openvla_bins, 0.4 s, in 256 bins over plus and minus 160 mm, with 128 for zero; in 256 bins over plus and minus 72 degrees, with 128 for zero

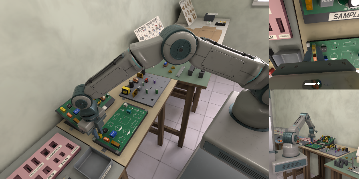R -162 198 664, 9 77 63, 51 -58 64, 17. Base. Camera 1398, -9 -78 -63

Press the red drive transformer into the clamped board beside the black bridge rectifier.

128 104 114 128 128 128 39 128 128 128
